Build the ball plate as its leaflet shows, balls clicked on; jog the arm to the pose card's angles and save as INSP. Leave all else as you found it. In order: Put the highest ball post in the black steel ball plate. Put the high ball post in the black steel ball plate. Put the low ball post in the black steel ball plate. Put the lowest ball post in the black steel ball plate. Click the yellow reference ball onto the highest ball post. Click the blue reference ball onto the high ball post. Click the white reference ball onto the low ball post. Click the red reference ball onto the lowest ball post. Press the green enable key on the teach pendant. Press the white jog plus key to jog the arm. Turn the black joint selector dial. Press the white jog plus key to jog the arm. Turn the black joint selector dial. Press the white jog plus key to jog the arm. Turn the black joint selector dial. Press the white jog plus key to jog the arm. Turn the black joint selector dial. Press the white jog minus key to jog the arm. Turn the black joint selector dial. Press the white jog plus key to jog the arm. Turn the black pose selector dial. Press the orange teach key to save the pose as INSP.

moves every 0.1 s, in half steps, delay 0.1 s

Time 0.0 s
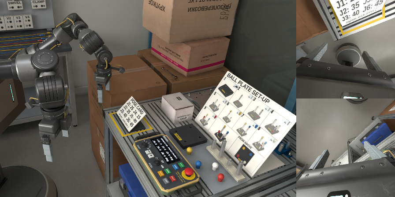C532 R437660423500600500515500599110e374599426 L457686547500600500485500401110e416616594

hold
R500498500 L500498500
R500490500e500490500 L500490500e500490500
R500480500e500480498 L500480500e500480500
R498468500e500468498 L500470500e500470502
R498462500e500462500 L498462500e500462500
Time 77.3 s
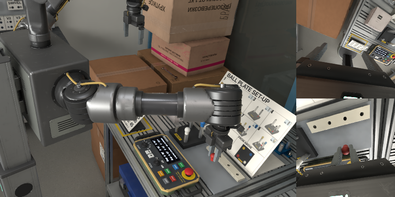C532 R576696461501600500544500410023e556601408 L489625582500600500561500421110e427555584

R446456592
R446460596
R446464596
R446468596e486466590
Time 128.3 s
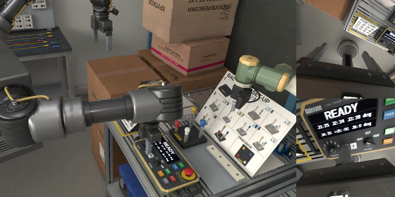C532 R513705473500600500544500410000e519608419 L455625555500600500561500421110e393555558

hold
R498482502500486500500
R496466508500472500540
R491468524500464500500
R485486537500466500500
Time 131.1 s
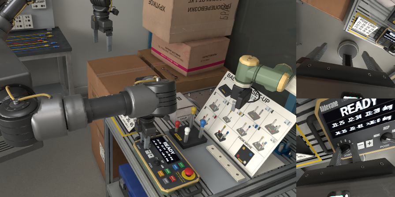C532 R508706484500600500532500405029e515610429 L455625555500600500561500421110e393555558

R498500500500518502515
R498500500500502502511
R498500500500500500500
hold
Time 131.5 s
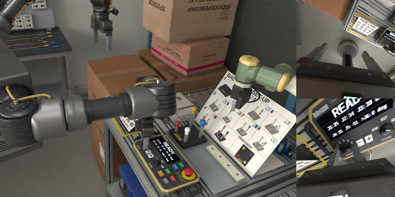C532 R508706484500600500519500402040e516612429 L455625555500600500561500421110e393555558

R500496500
R500474500
R502452494500498500500e502454492
R515458469500486500500e509446470
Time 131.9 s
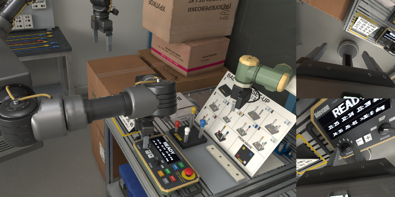C532 R508703484500600500519500402040e516611429 L455625556500600500561500421110e393555558

R526480439500472500460e518460443
R533502421500464502500e521484431
R533510423500466502500
R522526451500478500500
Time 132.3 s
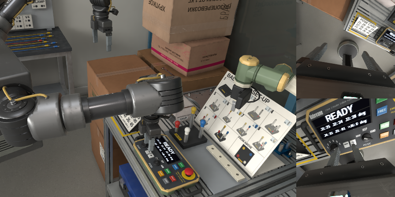C532 R513699474500600500535500406038e518603419 L454625556500600500561500421110e393555558

R509532482
R500522500
R498508502
hold
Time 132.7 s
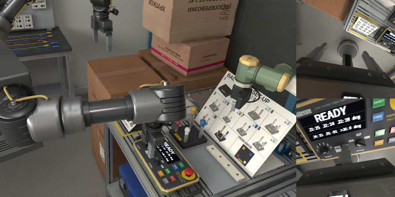C532 R515705467500600500544500410000e520605414 L455625555500600500561500421110e393555558

hold
R500500500
hold
R500504502
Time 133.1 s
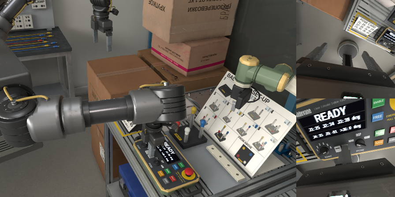C532 R515705467500600500543500410000e520606414 L455625555500600500561500421110e393555558

R498508500
R498512498
R500510498
R500506500
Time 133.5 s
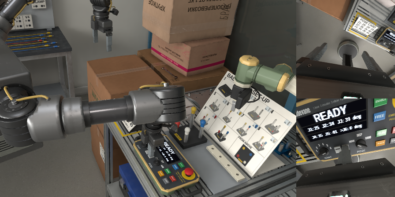C532 R515706467500600500543500410000e520607414 L455625555500600500561500421110e393555558

R500506500
hold
hold
hold
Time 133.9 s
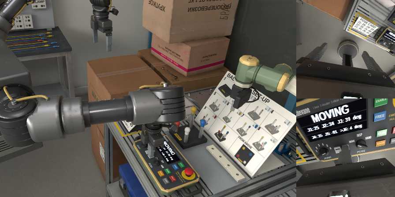C532 R515706467500600500543500410000e520607415 L454625555500600500561500421110e393555558

hold
hold
hold
hold
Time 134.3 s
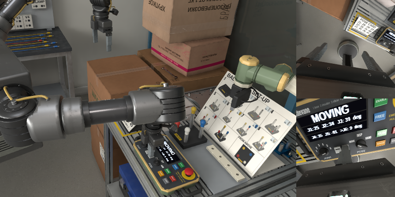C532 R515706467500600500543500410000e520607415 L454625555500600500561500421110e393555558

hold
hold
hold
hold
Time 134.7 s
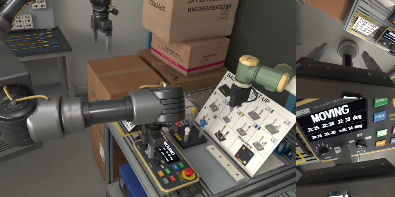C532 R515706467500600500543500410000e520607415 L454625555500600500561500421110e393555558

hold
hold
hold
hold
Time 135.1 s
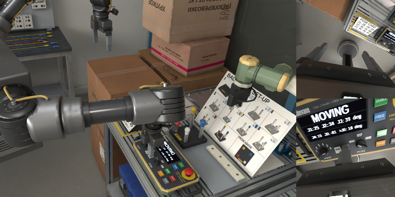C532 R515706467500600500543500410000e520607415 L454625555500600500561500421110e393555558

hold
hold
hold
hold
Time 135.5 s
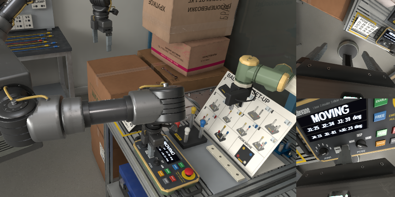C532 R515706467500600500543500410000e520607415 L454625555500600500561500421110e393555558

hold
hold
hold
hold
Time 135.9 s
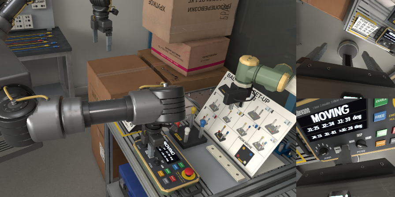C532 R515706467500600500543500410000e520607415 L454625555500600500561500421110e393555558

hold
hold
hold
hold
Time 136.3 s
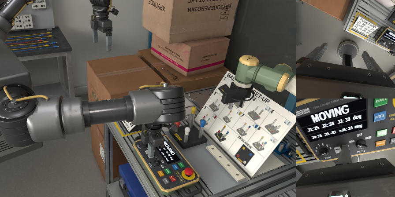C532 R515706467500600500543500410000e520607415 L454625555500600500561500421110e393555558

hold
hold
hold
hold
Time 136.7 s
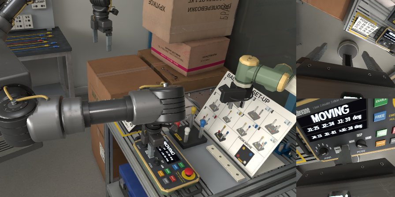C532 R515706467500600500543500410000e520607415 L454625555500600500561500421110e393555558

hold
R500502500
R500492500
R500488500
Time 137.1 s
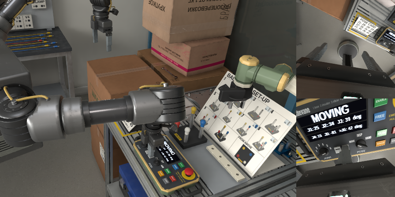C532 R515706467500600500543500410000e520607415 L454625555500600500561500421110e393555558

hold
R500496500
hold
hold
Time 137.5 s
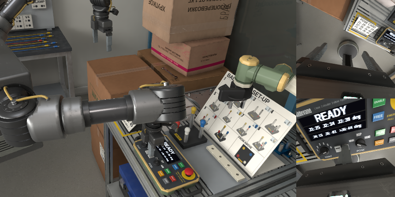C532 R515705467500600500543500410000e520606414 L455625555500600500561500421110e393555558

R502482496500486500500
R504466492500470500540
R511468478500462500500
R517486465500464500500
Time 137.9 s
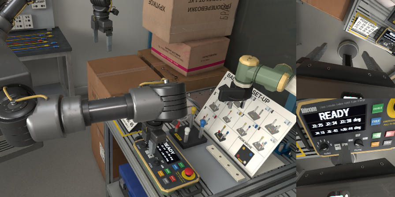C532 R516700466500600500555500417000e520603413 L455625556500600500561500421110e393555558

R526496457500464500500
R528502455500464500500
R517516471500464500500
R506532488500466500500
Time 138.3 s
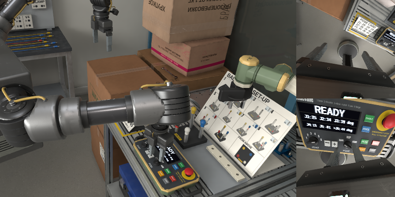C532 R521700458500600500575500433040e521601405 L455625555500600500561500421110e393555558

R500536500500476500500e499514514
R500528502
R498516500
hold
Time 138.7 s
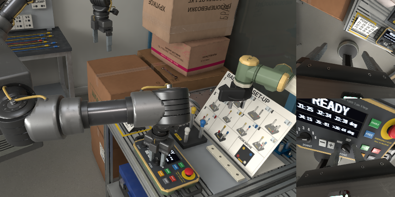C532 R521706457500600500583500445040e521603406 L455625556500600500561500421110e393555558

hold
hold
R500498500500500500480
hold
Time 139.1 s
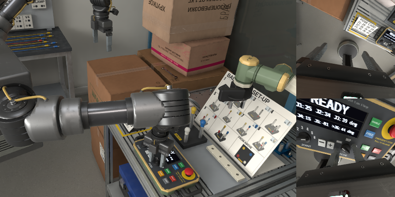C532 R521706457500600500583500444040e521604406 L455625555500600500561500421110e393555558

R500500500
hold
hold
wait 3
R500500500500540500500
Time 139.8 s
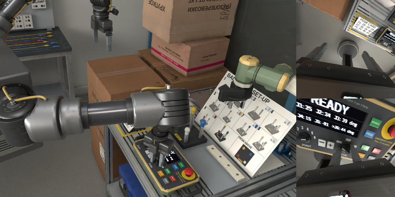C532 R521706457500600500583500444029e521603406 L455625555500600500561500421110e393555558

R500500500500578500500
R500500500500598500500
R500500500500596500500
R500500500500598500500
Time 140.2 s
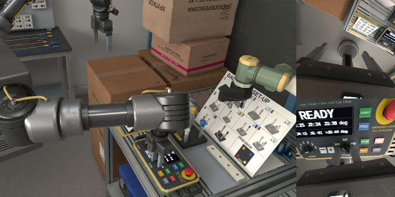C532 R521706457500600500552500414029e522606405 L455625555500600500561500421110e393555558

R500500500500592500500e502508494
R500500500500560500500
R500500500500524500514
R500500500500504500511
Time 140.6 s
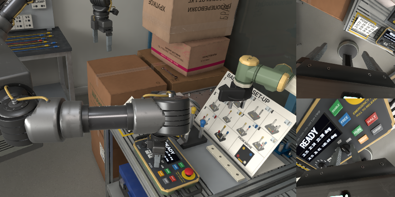C532 R521706457500600500498500400029e522608404 L455625555500600500561500421110e393555558

hold
hold
R500496500
R500474500
R500454498500498500500
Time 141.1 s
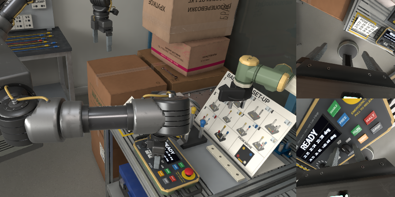C532 R521706457500600500493500400043e522608404 L455625555500600500561500421110e393555558

R505460484500486500500
R507482464500472500460
R512496454500464500460
R512500454500464502500
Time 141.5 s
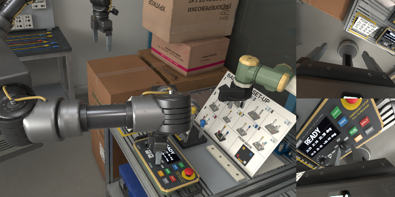C532 R522699455500600500500500400033e522604399 L454625556500600500561500421110e393555558

R514504457500464502500
R512510458500464500500
R507524472500462500500
R502532490500466500500
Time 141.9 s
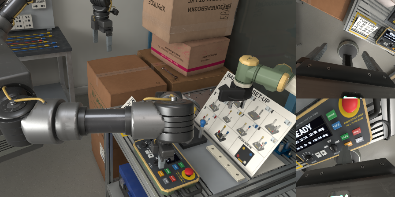C532 R525700445500600500528500404000e522603391 L455625555500600500561500421110e393555558

R500524498500478500500
R500510502
hold
hold
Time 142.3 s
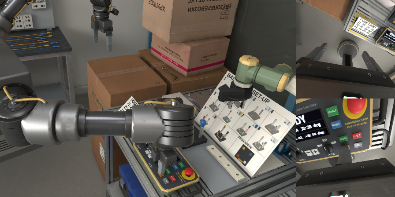C532 R525705444499600500544501410000e522606390 L455625556500600500561500421110e393555558

hold
R500506500
R500510500
R498510498
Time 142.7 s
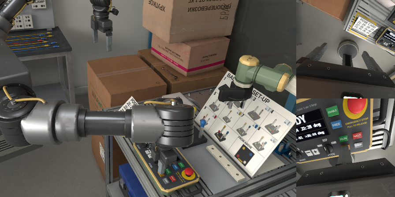C532 R525705444500600500544501410000e522606390 L455625555500600500561500421110e393555558

R498506500
R498506500
R500502500
R500488500
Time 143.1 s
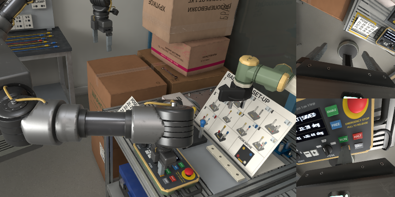C532 R525706444500600500544501410000e522607391 L455625555500600500561500421110e393555558

R500472500
R498474500e498478500
hold
hold
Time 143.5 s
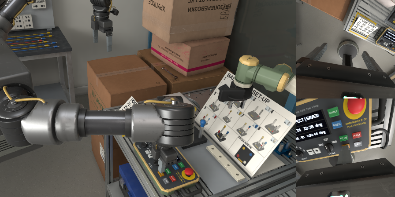C532 R525703444500600500544501410000e522604390 L455625555500600500561500421110e393555558

hold
hold
R498466496500500500540
R494432490500500500540
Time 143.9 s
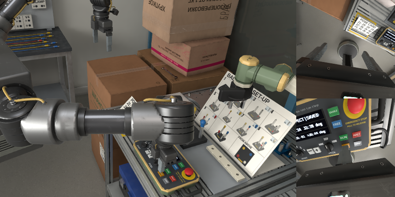C532 R525702444500600500544500410000e522604390 L455625555500600500561500421110e393555558

R485420473500500500540
R476432455500500500540
R470438443500500500540
R468442441500500500540
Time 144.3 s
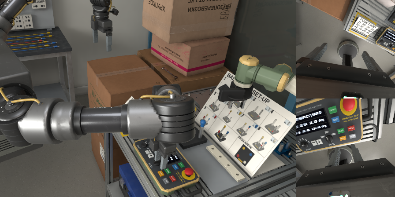C532 R522688439500600501544501410042e521596382 L454625556500600500561500421110e393555558

R468440439498500500540e478460437
R468444443498500500539e476454443
R479464465e483468465
Re492484488
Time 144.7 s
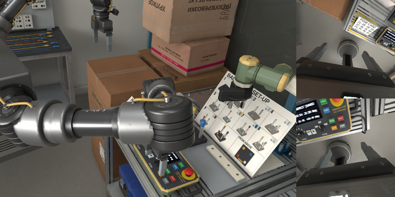C532 R516677426501600501544500410100e516588369 L455625555500600500561500421110e393555558

R500502498
hold
R500500500500500502500
hold
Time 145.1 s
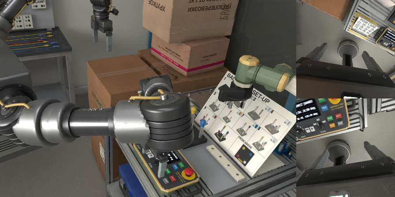C532 R515675425500600500544500410110e515586367 L455625556500600500561500421110e393555558

hold
hold
hold
hold
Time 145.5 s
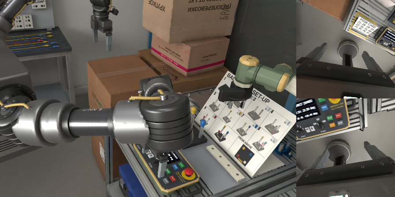C532 R515675425500600500544500410110e515586367 L454625555500600500561500421110e393555558

hold
hold
hold
hold
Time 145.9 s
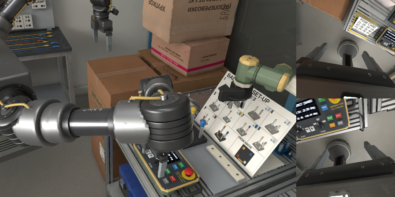C532 R515675425500600500544500410110e515586367 L455625555500600500561500421110e393555558

hold
hold
hold
hold
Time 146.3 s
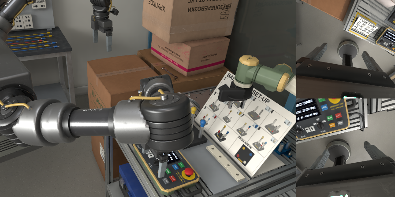C532 R515675425500600500544500410110e515586367 L455625555500600500561500421110e393555558

done
